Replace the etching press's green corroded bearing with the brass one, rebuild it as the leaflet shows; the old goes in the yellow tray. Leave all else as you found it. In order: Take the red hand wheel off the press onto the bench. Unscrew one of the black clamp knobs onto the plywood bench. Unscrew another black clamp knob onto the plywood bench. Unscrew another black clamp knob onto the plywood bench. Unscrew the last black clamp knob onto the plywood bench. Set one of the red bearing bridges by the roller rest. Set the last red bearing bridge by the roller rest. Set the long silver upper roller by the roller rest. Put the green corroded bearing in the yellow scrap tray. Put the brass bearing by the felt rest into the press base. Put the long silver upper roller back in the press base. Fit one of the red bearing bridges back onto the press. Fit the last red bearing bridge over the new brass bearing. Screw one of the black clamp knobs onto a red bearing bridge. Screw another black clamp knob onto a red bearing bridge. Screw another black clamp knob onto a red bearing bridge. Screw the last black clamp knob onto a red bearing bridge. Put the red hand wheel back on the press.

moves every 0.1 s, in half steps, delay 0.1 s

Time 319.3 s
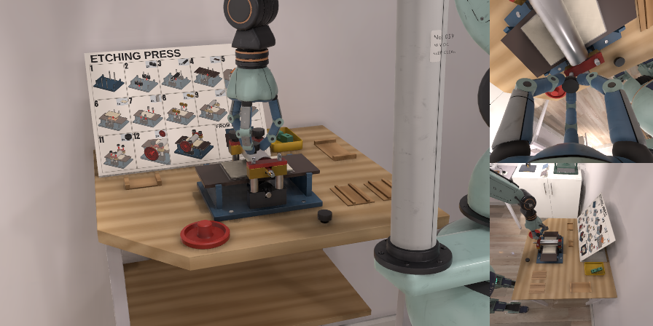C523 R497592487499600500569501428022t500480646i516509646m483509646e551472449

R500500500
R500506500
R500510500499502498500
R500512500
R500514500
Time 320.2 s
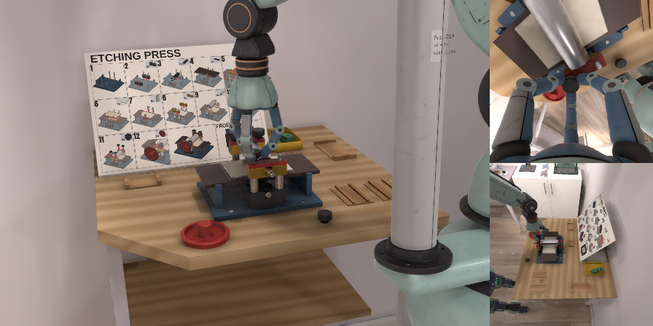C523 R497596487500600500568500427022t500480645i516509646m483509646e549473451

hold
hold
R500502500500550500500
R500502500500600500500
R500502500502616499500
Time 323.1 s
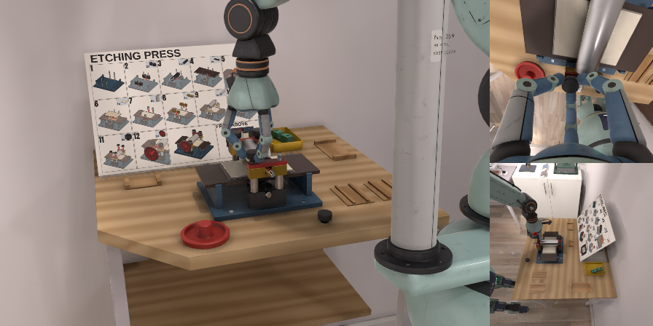C523 R497596487500600500596500473024t500479646i517510646m483510646e549473451

R500500500500524500500t500496500i504503500m496502500
hold
Ri504502500m497502500
R500500500500492500500t500498500m497502500
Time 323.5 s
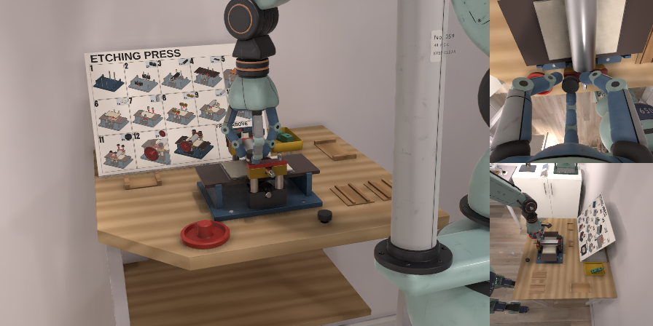C523 R497596487500600500593500463033t500475646i521512646m479512646e549473451

R500496500500450500500
R500494500500406500500t500498501
R500496500500386500500
R500498500500384500500
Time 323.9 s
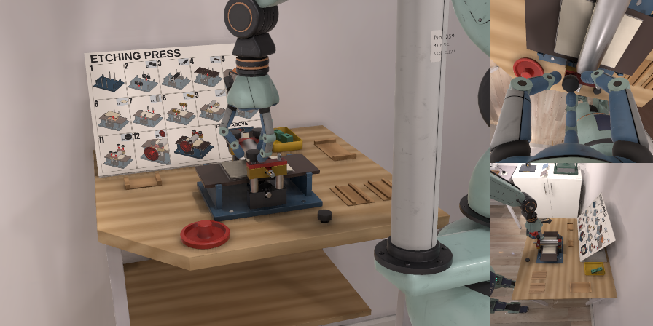C523 R497595487500600500598500521037t500473646i523513646m477513646e549473450

R500500500500382500500i501501500
R500500500499382498500
R500500500499382498500
R500500500498380501500
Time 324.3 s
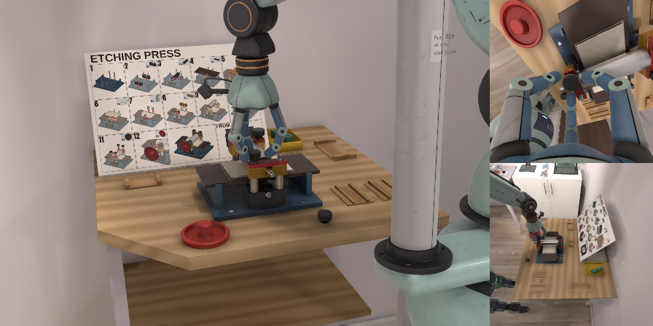C523 R497595487500600501545499589038t500473647i523514646m477513646e549473450

R500500500498382501500
R500500500500382500500
R500500500500382500500
R500500500499382498500
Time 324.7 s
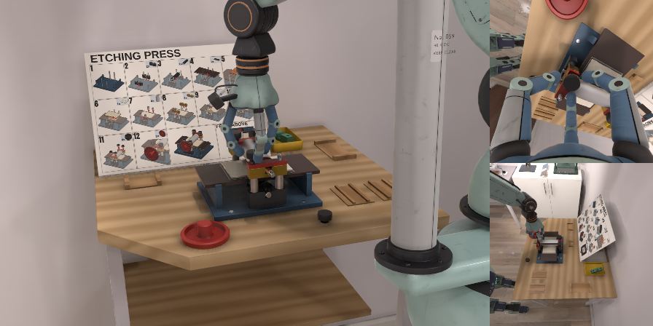C523 R497595487500600501447499585038t500473647i524514646m477513646e549473450

R500500500499382498500
R500500500498382501500
R500500500498382501500
R500500500500384500500
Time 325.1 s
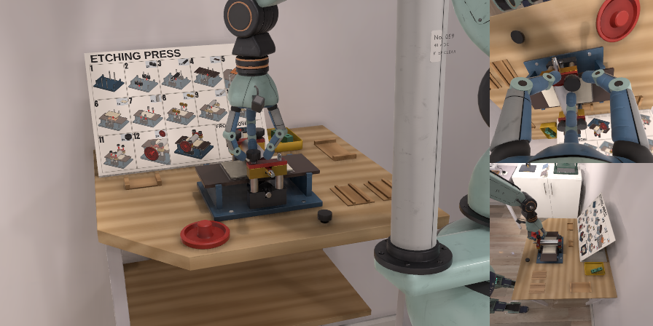C523 R497595487500600500401500512038t500473647i524514646m477513646e549473450

R500500500500382500500
R500500500500380500500
R500500500500384500500
R500500500500382500500
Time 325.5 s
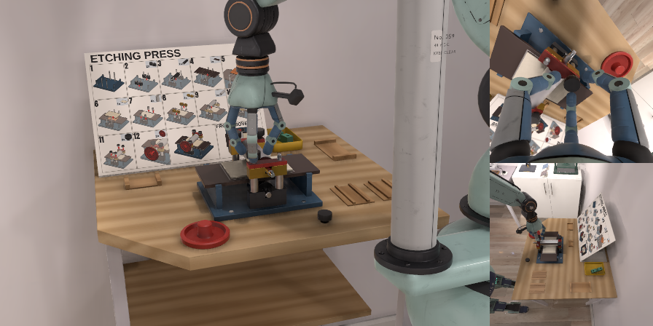C523 R497595487500600500429500430038t500473647i524514646m477513646e549473450

R500500500500382500500
R500500500500382500500
R500502500500384500500
R500504500500384500500t500505500i497498500m503498500
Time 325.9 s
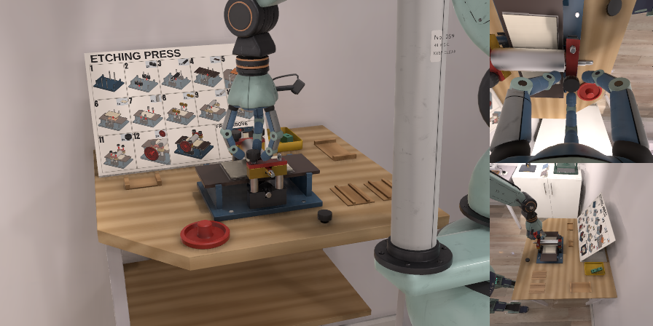C523 R497596487500600500511500401038t500473647i523514646m477513646e549473450

R500506500500382500500
R500504500500392500500t500505500i497498501m503498501
R500502500500434500500t500504500i496498500m504498500
R500500500500476500500t500503500i496498500m504498500
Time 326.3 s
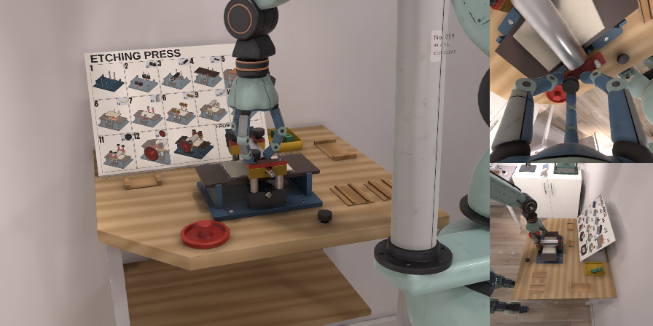C523 R497596487500600500568500427028t500479647i520511647m481511647e549473451

Rt500502499i498499499m502499499
Rt500505497i494497497m506497497
R499500498500510500500t500509496i491494495m511494495
R499500498500550500500t500509496i491494495m511494494
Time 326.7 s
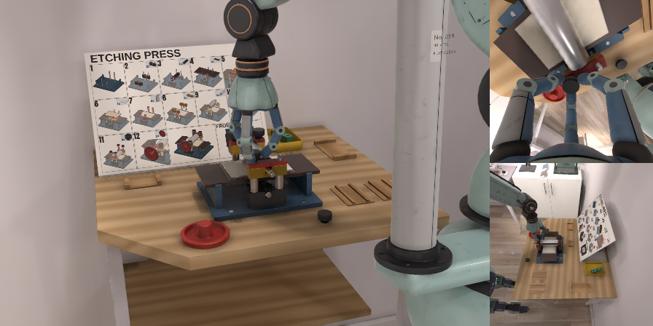C523 R497596487500600500566500425024t500480646i516509645m482510646e549473451

R500500500500594500500t500508497i493496497m508495496
R500500500500614500500i492498497m507494496
R500498500500618500500t500508497i491498497m507492496
R500500500502620499500t500509496i489497495m509491495
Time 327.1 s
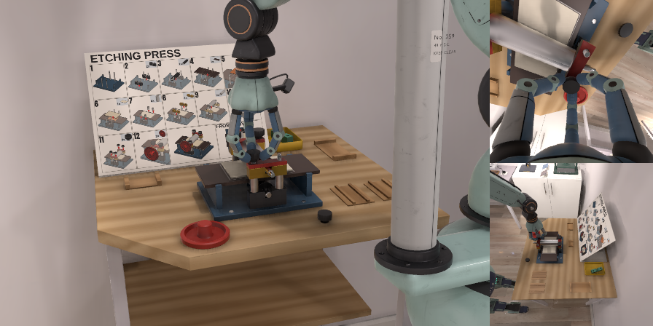C523 R497596487500600500482500402023t500481646i516509645m483511646e549473451

R500500500502616499500t500510496i488496495
R500500500500618500500m510490494
R500500500500620500500
R500500500500618500500
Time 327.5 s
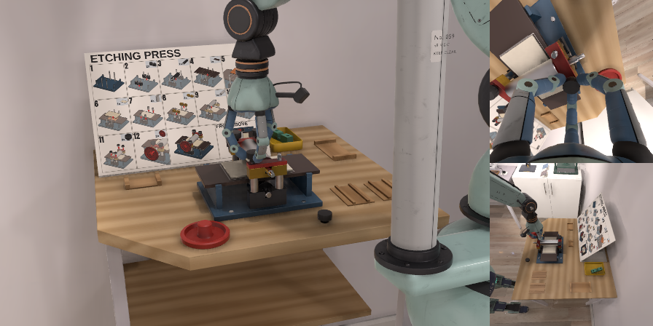C523 R497597486500600500412500453022t500481646i516509645m483511646e549473451

R501500502500618500500
R501500502500618500500
R501500502500618500500
R501500502500616500500
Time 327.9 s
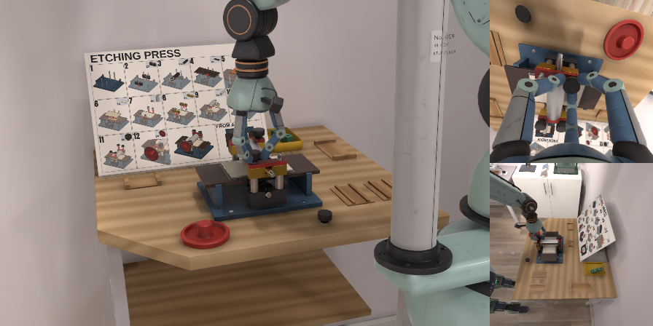C523 R497597486500600500408500540022t500481646i516509645m483511646e549473451

R501500502502618499500
R501500502502618499500t500509496i488497494m509489494
R501500502500616500500
R503500501500616500500
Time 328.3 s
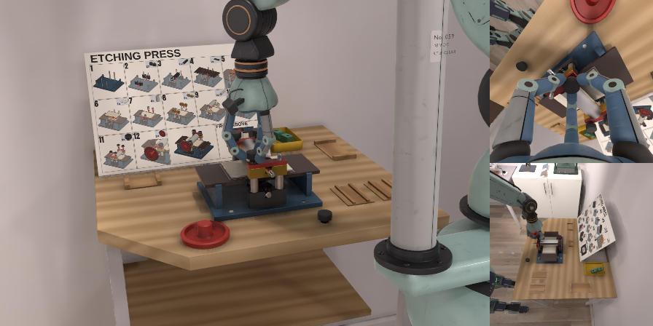C523 R497597486500600500463500593022t500481646i516509645m483510646e548474451

R503500501500618500500
R503500501502618499500
R503500501502618499500
R504500500500616500500
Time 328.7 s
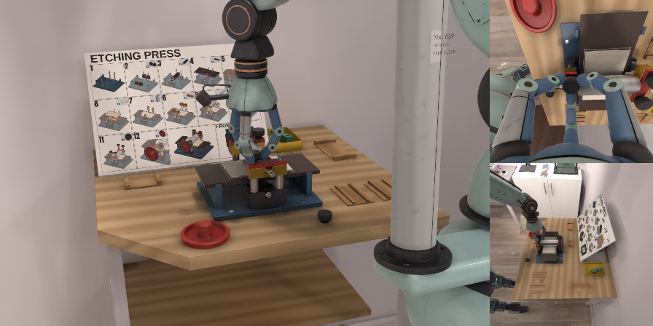C523 R497597487500600500559500580022t500481646i516509644m483509646e548474451

R504500500500618500500
R504500498502618499500
R504500498502618499500t500508497i492498497m507493496
R502500499500618500500t500503499i497499499m503498499
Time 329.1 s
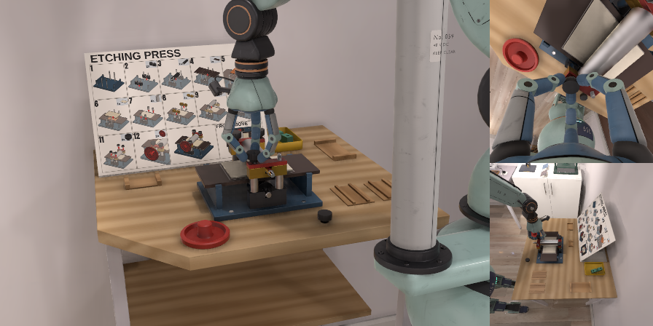C523 R497597487500600500599500514022t500480646i515509644m483509646e548474451

R502500499500610500500t500499500i501501500m499501500
R502500499500568500500t500497500i503502500m497501500
R501500497500522500500t500495500i504503500m496501500
hold
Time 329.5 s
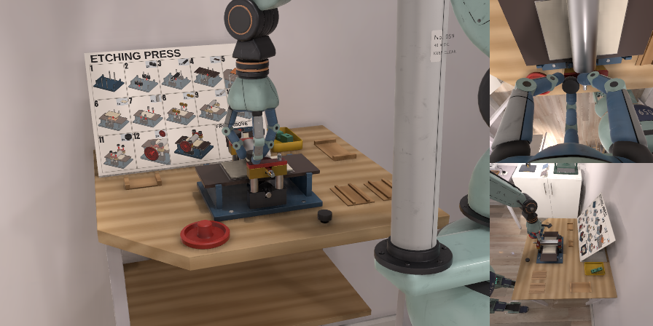C523 R497597486500600500593500463030t500476646i519511645m479511646e549473451

Rm498501500
R500498500500492500500t500498500i502501501m498501500
R500496500500450500500i502501501m499502500
R500494500500406500500i502501501
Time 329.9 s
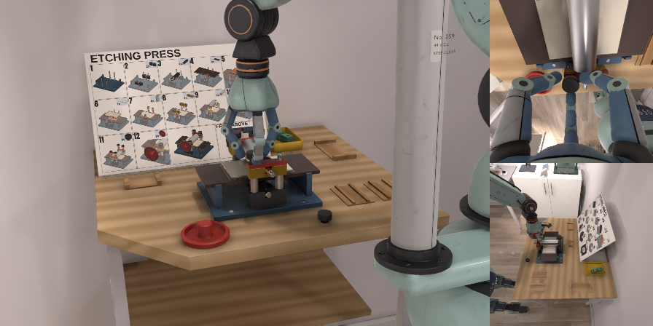C523 R497596486500600500598500478035t500474646i521512645m478512646e549473451

R498494501500386500500i502501501m499501500
R498498501500382500500
R500500500500382500500
R500500500500382500500
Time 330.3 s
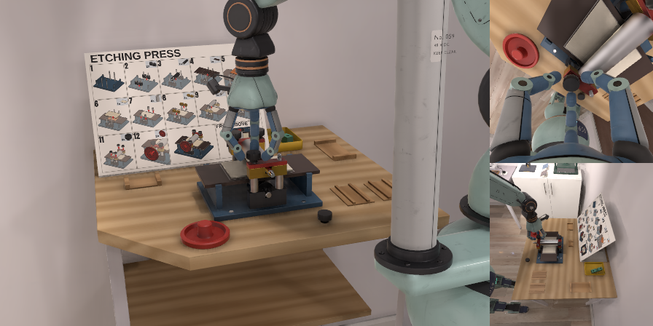C523 R497596487500600500571500570037t500473646i523513646m477513646e549473450

R501500502500384500500
R501500502500382500500
R500500500499382498500
R500500500499382498500
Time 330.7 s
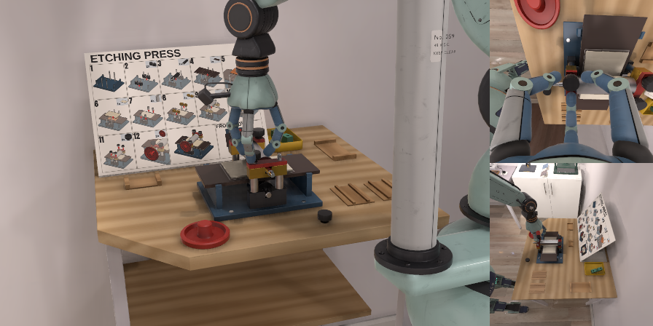C523 R497596487500600501501499600037t500473646i523513646m477513646e549473450

R500500500498382501500
R500500500498384501500
R500500500500382500500
R500500500500382500500
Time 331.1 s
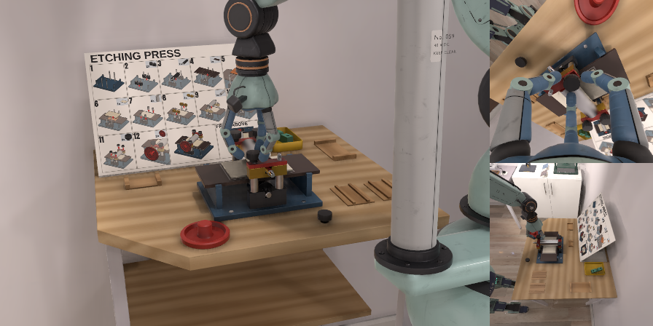C523 R497596487500600500422500563037t500473646i523513646m477513646e549473450

R500500500499382498500
R500500500499382498500
R500500500500382500500
R500500500498384501500
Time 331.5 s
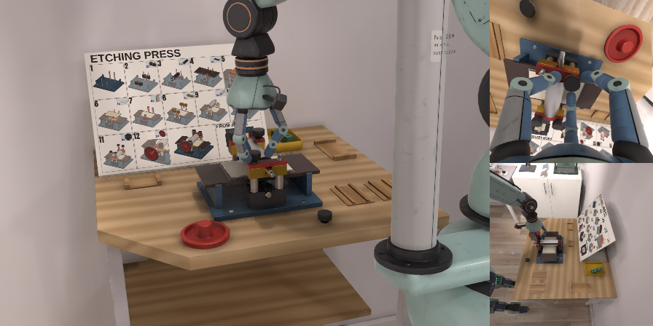C523 R497596487500600500405500467037t500473646i523513646m477513646e549473450

R500500500500384500500
R500500500500382500500
R499500498500382500500
R500500500500384500500
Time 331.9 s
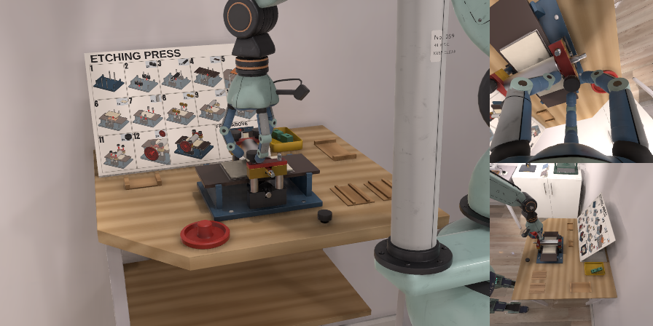C523 R497596487500600500456500410037t500473646i523513646m477513646e549473450

R500502500500382500500
R500504500500382500500t500505500i496498500m503498500
R500506500500382500500
R500504500500390500500i496498500
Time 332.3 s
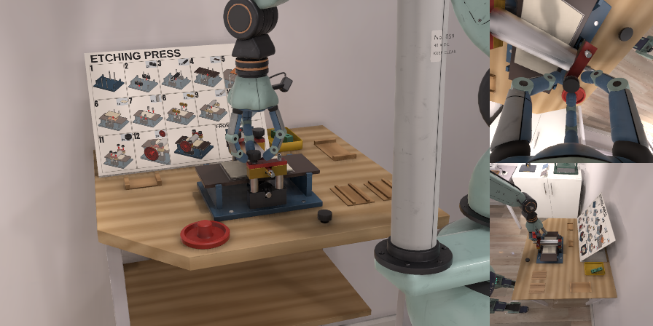C523 R497596487500600500544500410031t500477646i520512646m478512646e549473451

R500502500500432500500t500504500i496498500m503498500
Rm503498500
Rm503498500
Rt500502499i498498499m502499499
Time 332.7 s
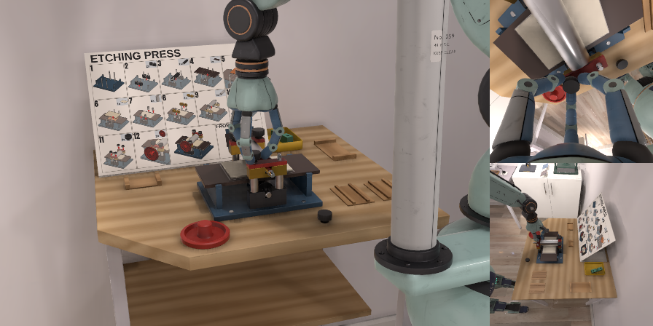C523 R497597487500600501568500427025t500480647i517510647m481510646e549473451

R502500499500508500500t500505498i494496497m506497498
R502500499500550500500t500508497i490494495m509495496
R500500500500594500500
R500500500500614500500t500509496i490495495m509494495
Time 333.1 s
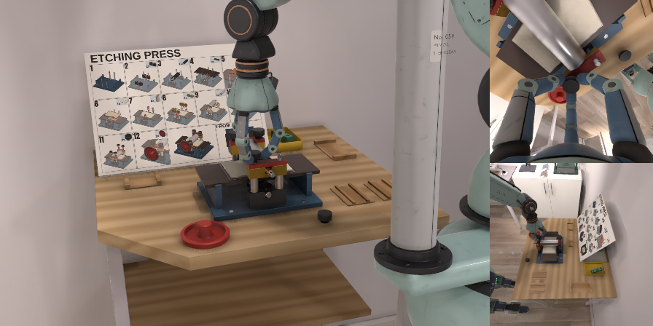C523 R497597487500600500527500404023t500481646i516509646m482510646e549473451

R500500500500618500500t500510496i488494495m511493495
R500500500500618500500t500511495i487493494m512493494
R500500500500618500500
R500500500500616500500
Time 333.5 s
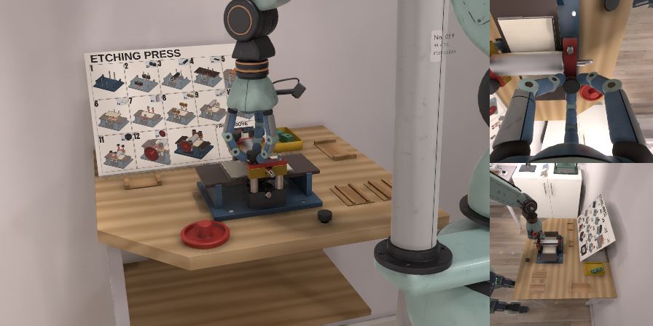C523 R497597487500600500441500419022t500481646i516509646m483510646e549474451

R500500500500618500500m511492494
R500500500500618500500
R500500500500618500500
R500500500500618500500
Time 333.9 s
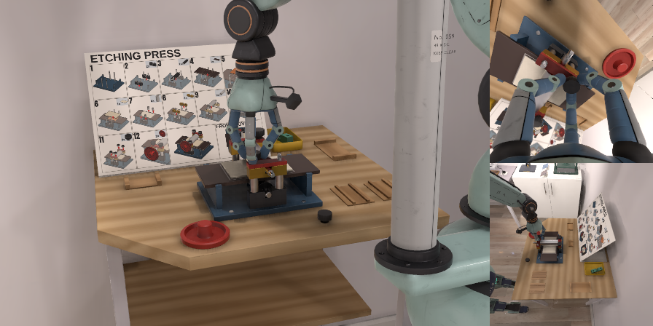C523 R497597487500600500401500485022t500481646i516509646m483510646e548474451

R501500502500618500500
R501500502500616500500
R500500500500616500500
R500500500500618500500
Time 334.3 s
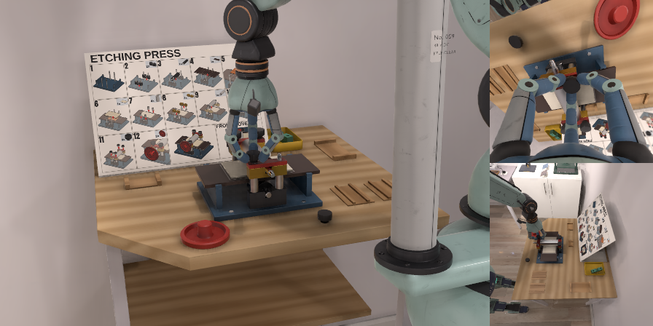C523 R497597486500600500427500568022t500481646i516509646m483510646e548474451

R501500502502618499500
R501500502502618499500
R502500499500618500500
R503500501500618500500
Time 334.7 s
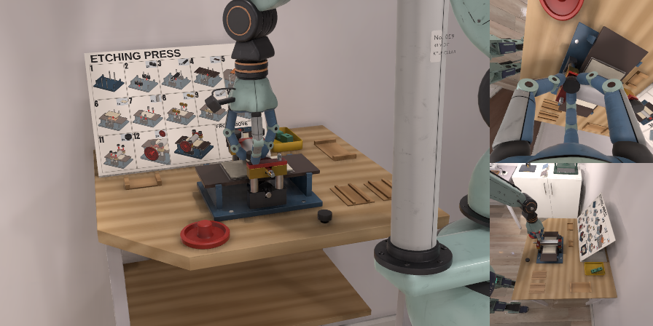C523 R497597487500600500519500598022t500481646i517509646m483510645e548474451

R501500502500618500500i486494493
R500500500500618500500
R502500499502618499500
R503500501502618499500
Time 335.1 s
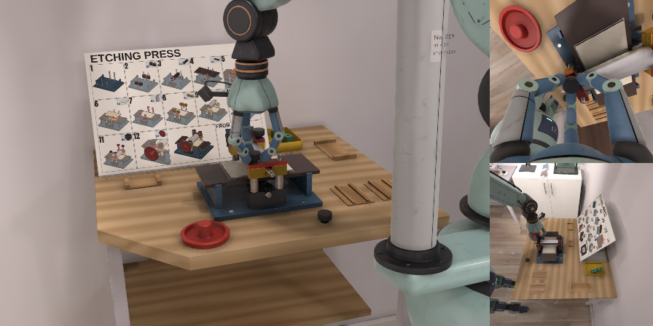C523 R497597487500600500589500546022t500481646i516509646m483509645e548474451

R502500499500616500500t500508496i490495495m508495496
R502500499500618500500t500503499i497498499m503498499
R502500499500610500500t500499500i501501500m499501500
R500500500500568500500t500497500i503502500m497502500
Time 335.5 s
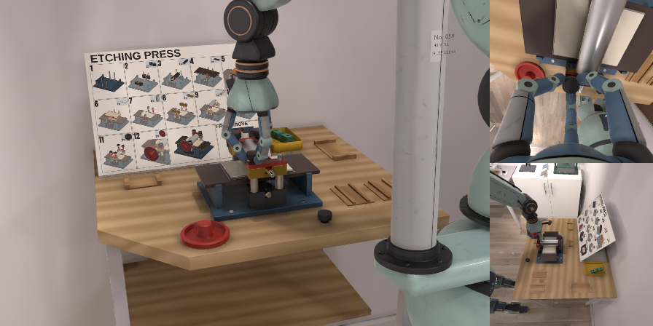C523 R497597487500600500596500472024t500480647i517509646m482510646e548474451

Rt500496500i504503500m496502500
Rt500494500i506504500m495503500
R500500500500500500500i504503500
Rm498502501
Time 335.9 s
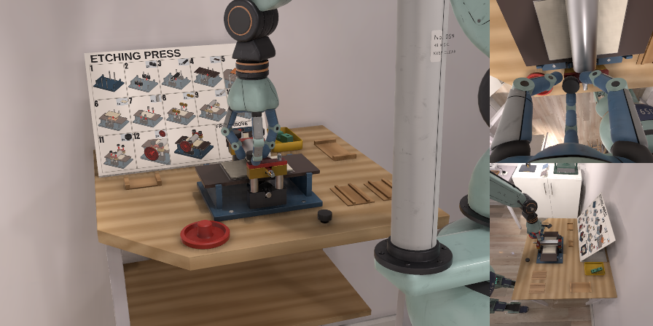C523 R497597487500600500593500462037t500473647i523513646m477513646e548474451

R500498500500492500500
R500496500500450500500
R500494500500406500500
R500494500500386500500
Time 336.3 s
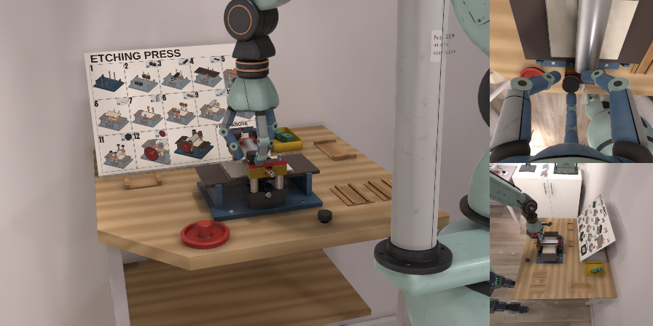C523 R497596487500600500600500499038t500473647i523513646m477514647e549473451

R500498500500384500500
R500500500500382500500
R500500500500382500500
R500500500500382500500
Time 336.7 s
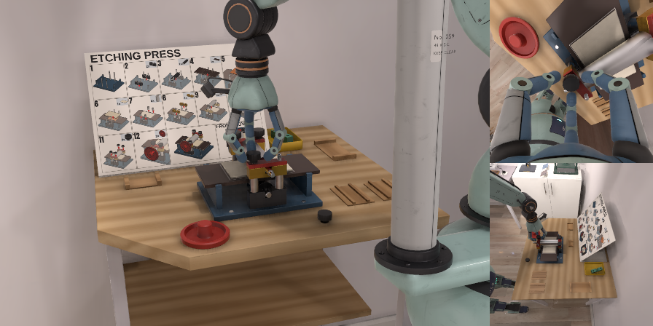C523 R497596487500600501554499584038t500473647i523513646m477514647e549473450

R500500500498384501500
R500500500498382501500
R501500502500382500500
R500500500500382500500
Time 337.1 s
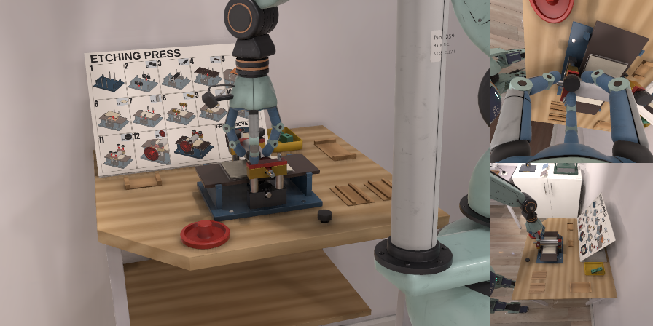C523 R497596487500600500468500595038t500473647i523513646m477514647e549473451

R500500500500384500500
R500500500500382500500
R500500500499382498500
R500500500499384498500
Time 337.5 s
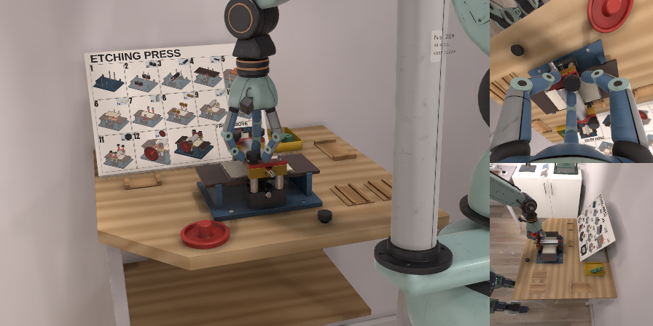C523 R497596487500600500410500544038t500473647i523513646m477514647e549473451

R498500501500382500500
R500500500500382500500
R500500500500382500500
R500500500498384501500
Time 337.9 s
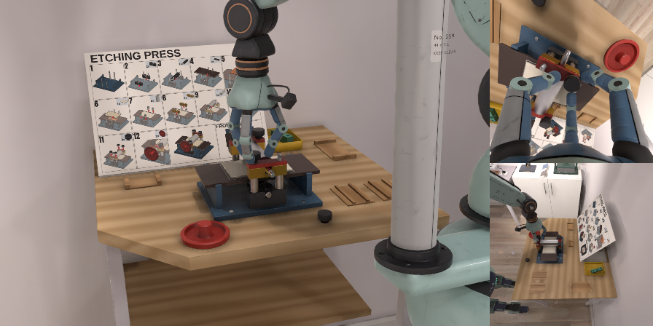C523 R497596487500600501410500456038t500473647i523513646m477514647e549473451

R500500500500384500500
R500500500500382500500
R500500500500382500500
R500502500500384500500
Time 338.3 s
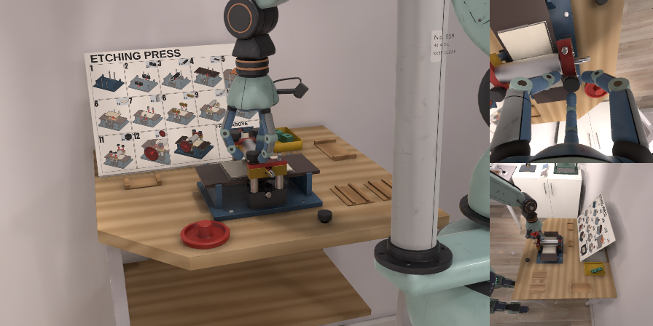C523 R497596487500600500488500401038t500473647i523513646m477514647e549473451

R500504500500382500500t500505500i497498500m505497500
R500504500500380500500
R500504500500392500500t500505500i497498501m505497500
R500504500500434500500t500505500i496498501m504498500
